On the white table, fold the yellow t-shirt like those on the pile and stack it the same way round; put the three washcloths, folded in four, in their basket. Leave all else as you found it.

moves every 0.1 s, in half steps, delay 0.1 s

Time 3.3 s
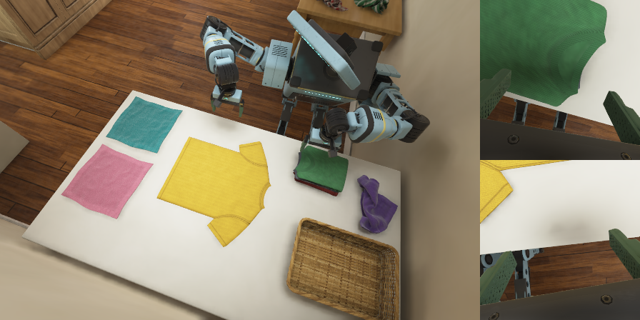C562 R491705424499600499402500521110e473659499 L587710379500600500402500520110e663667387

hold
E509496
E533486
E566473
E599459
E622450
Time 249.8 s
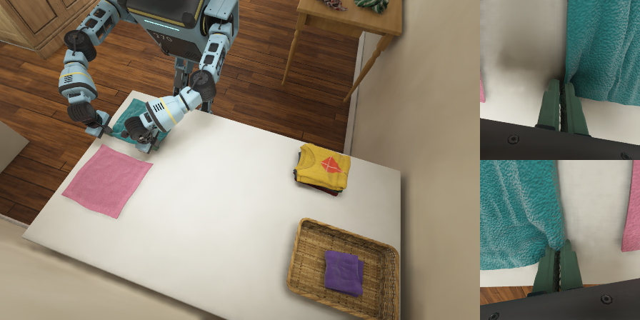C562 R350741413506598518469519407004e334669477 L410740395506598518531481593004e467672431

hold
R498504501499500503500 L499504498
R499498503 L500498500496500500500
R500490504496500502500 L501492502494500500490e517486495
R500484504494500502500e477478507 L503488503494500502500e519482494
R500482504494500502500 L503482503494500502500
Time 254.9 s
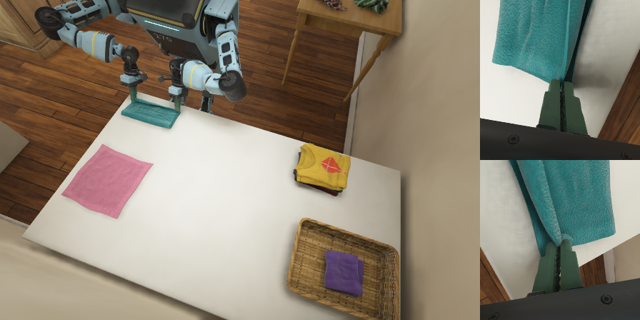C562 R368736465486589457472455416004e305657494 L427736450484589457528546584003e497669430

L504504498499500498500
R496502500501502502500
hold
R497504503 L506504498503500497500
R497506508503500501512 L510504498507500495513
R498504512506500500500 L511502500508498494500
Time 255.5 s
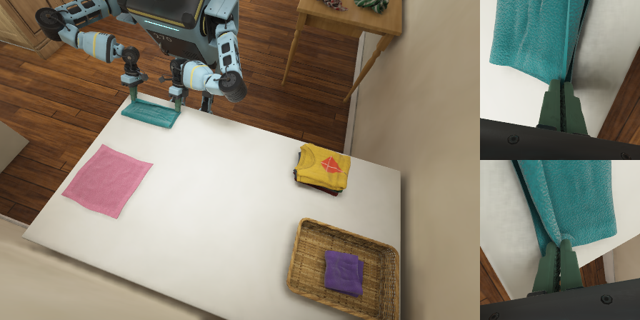C562 R369737465486589456472454416004e305658494 L427737450484589457528545585003e497670430

R501498513508502499521 L507498506511498495522
R505496513508500499500 L503496512513500495500
R506496515510500498500 L504498516515502494500
R508498520512500497500e499486498 L504498516515500494500
R508500525515500494500 L504498516515500494503
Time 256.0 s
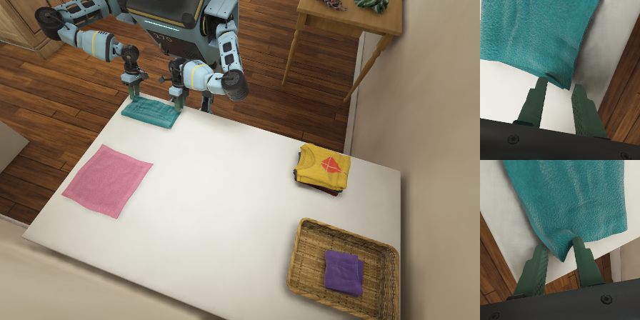C562 R369736468487592463471460413030e305657495 L429736452489594468530534589030e500668430

R509502527517500493500 L504498516516500496500
R507502523517500495504 L506498515517500495500
R506502519519502494500 L509496511517498495500e509486501
R503498514519504494504 L509492505517496495503e512486502
R497494510515510494500 L511488500514490497500e519490503
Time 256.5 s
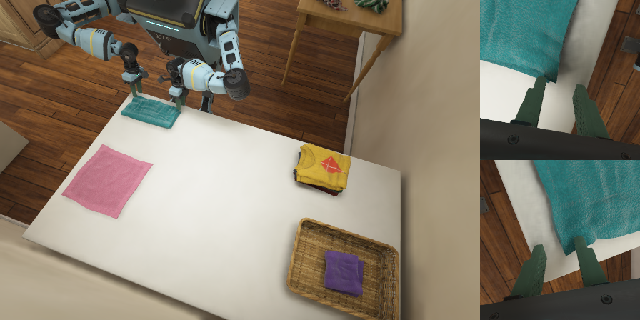C562 R371736475492597477468476408034e304656496 L431735456494598482530519593033e501666431

R493488503510518494500 L513484495510482498500
R487480501510522494500 L518478486508478499500
R480470499510522494503 L523472478508478499504
R474464495511520495500 L528468473508480499500
R470460491511518495500 L530464468508480499500
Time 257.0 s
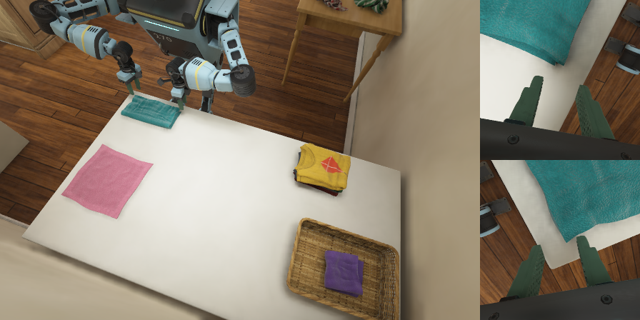C562 R369732476496599490453489412039e300653500 L435730453498600492515508598040e508663432

R469458489509518496500 L531462466508482499500
R469458487507518497503 L531464464508484499500
R470460484507516495500e485476526 L528464463506484498500
R472464484507512495500 L525468466504486498503
R483478490504508498500 L515480479
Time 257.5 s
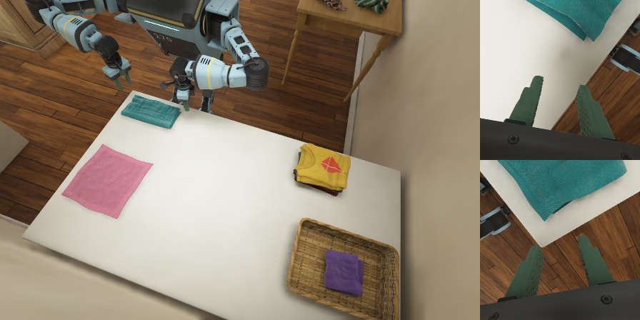C562 R360720472499600498439498421042e295647508 L444720444500600499499501600040e520658437

R494492496 L504494494502498499500
R499500498500500500500
hold
hold
hold
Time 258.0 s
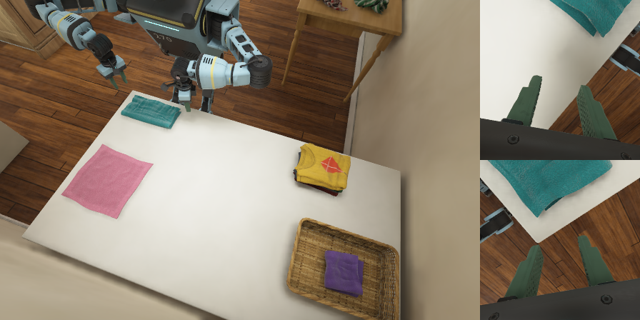C562 R358718471500600500436500423042e294646510 L445718441500600500495500600043e522657438

R501502497500508500500 L505500496500494500500
R502504495502514499500 L507498491500488500500
R503506492502518499500 L509496490500484500500
R505508491499520498500 L509496490500482500500
R504508490499522498500 L508496488500482500500
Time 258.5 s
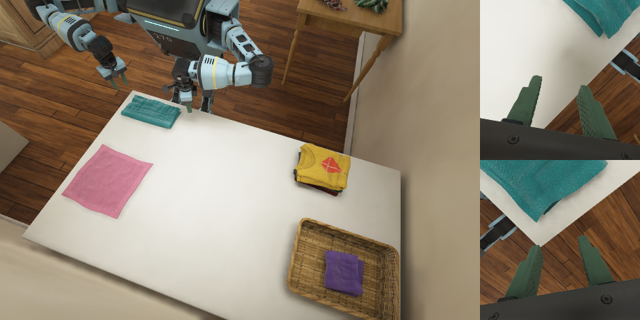C562 R359719469501600500427501432042e295647509 L447717439500600500484500599043e524657439

R504506490499522498500 L510494487500482500500e511490506
R504506490499524498500 L510494487500480500500
R504508490501526497500 L510494487500478500500
R504510488501526497500 L512494487500478500500
R504510488501528497500 L513494484500478500500
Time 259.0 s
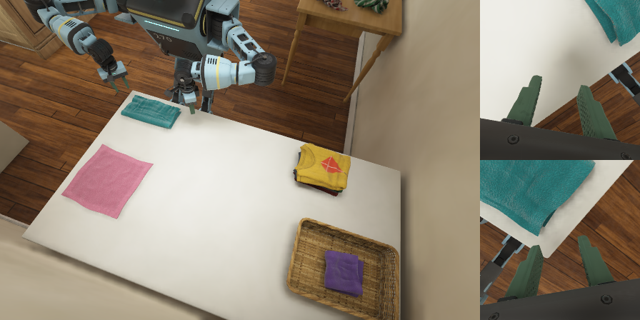C562 R359721467503600501414503449042e295648508 L450716436500600500467500594043e526656440

R506510489500528500500e505496491 L513494484500478500500
R505508487500528500500 L512494487500476500500
R505508485499528498500 L512494487500476500500
R504510490501528497500 L513494484500476500500
R504508490501528497500 L513494484500476500500
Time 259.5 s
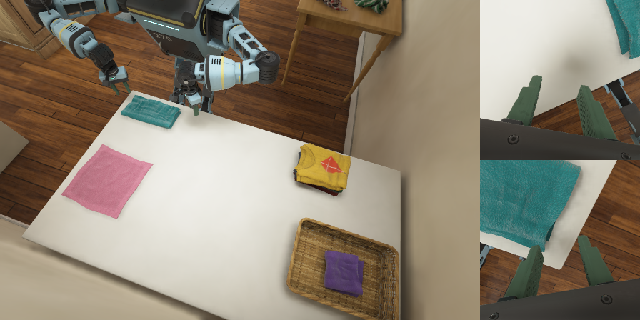C562 R361723463504600500404504474042e297649505 L453714432500600500447500585043e529655442

R505510487501528497500 L512494487500476500503
R505510487499528498500 L512494487500476500500
R505508487499528498500 L511494485500478500500
R504508488499528498500 L511494485500478500500
R504508490501526497500 L512494487500478500500
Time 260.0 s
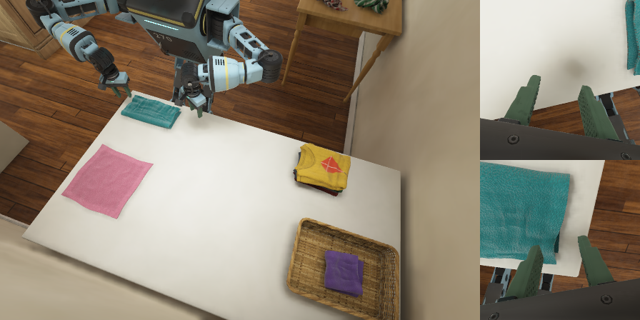C562 R362726460506600499400506500042e298651503 L456712428500600500430500571046e531655444

R504508490501524497500 L512494487500480500500
R504508490499522498500e504500494 L510494487500482500500
R504508490499522498500e504498494 L508496488500482500500e506496504
R503506490499520498500 L509496490500482500500
R501504491499518498500 L509494490500484500500
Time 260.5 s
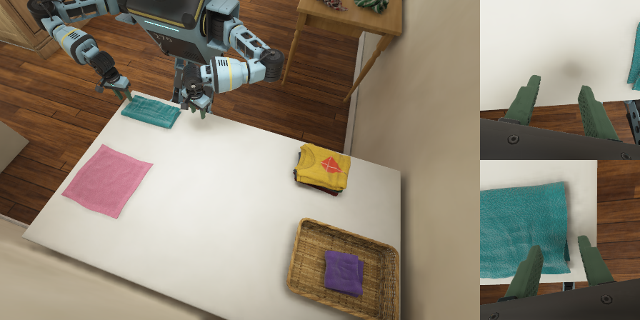C562 R363728457508600498403508522042e299652502 L459711425500600500418500557046e533655445

R501506493500516500500 L508496493500486500500
R503504497500510500500 L504498494
hold
hold
hold
hold
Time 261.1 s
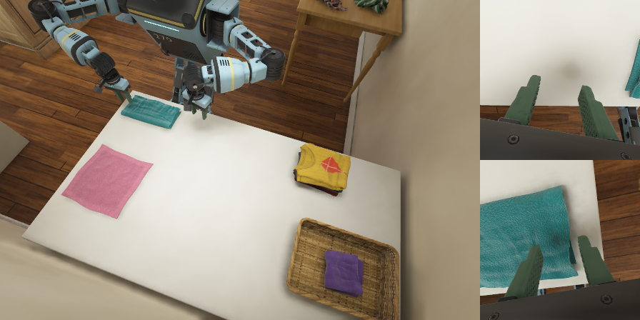C562 R363729456508600497406509531042e299653501 L461710423500600500413500550046e534654446

R500506500
R500512500
R500518500
R499520498
R502520499
R502520499
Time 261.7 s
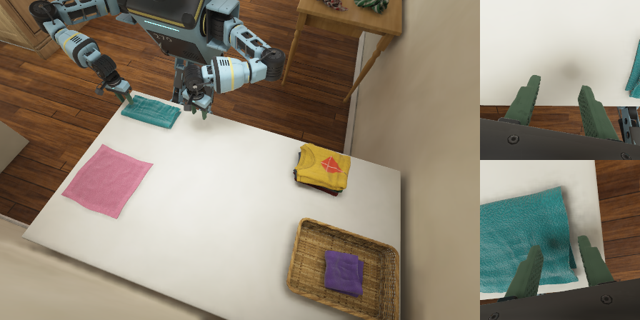C562 R363733456508600497405509531042e300656500 L460710423500600500413500550046e534654446

R500522500
R500522500
R500522500
R500520500
R500518500
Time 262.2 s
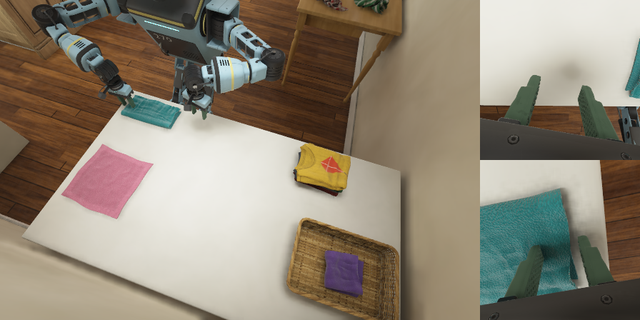C562 R364738456508600497405509531042e300658500 L460710423500600500413500550046e534654446

R500514500
R500510500
Re503496497
hold
hold
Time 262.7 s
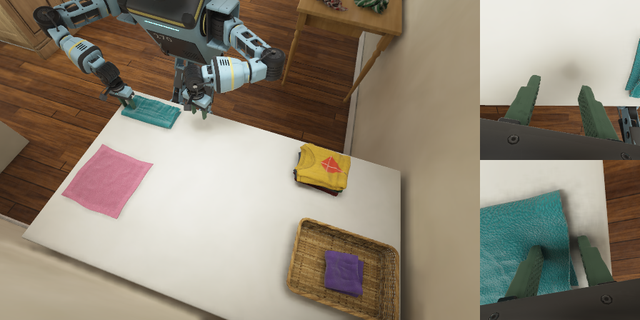C562 R364741456509600497405509531042e300659499 L460710423500600500413500550046e534654446

R502506499502502499495
R504506498501502497490
R506506498499500498500
R506506498499500498485
R508506499498500496500
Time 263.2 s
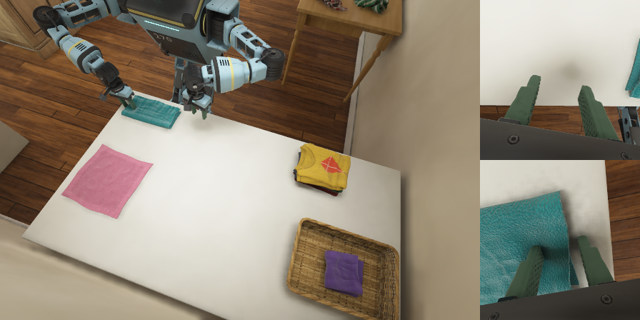C562 R364741455510599496406511532042e300659500 L460710423500600500413500550046e534654446

R506506500498500496487
R503506501500500496500
R502506499500500496492
R506506498500500494500
R506508498497500493494
